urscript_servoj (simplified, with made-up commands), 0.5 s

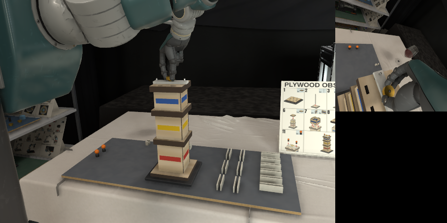R joints 127 59 -130 124 87 -39 23, 475 -125 358, -1 0 -100, 75 66 0, 18, tips 16 29 125, 24 61 125, 6 64 125, -10 43 56, -22 42 51. Torso joints 756. Base. Camera -336 -407 498, 90 33 -29, 33 -94 -5
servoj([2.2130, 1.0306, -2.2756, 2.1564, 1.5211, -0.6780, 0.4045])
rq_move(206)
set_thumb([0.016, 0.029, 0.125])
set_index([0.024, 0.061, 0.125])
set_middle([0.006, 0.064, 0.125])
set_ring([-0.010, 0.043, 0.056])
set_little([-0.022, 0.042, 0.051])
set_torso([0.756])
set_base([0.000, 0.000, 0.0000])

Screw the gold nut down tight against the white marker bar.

servoj([2.1122, 1.0204, -2.1332, 2.2502, 1.1693, -0.9236, 1.0338])
rq_move(245)
set_thumb([0.020, 0.050, 0.118])
set_index([0.022, 0.051, 0.122])
set_middle([0.006, 0.054, 0.121])
set_little([-0.021, 0.041, 0.052])
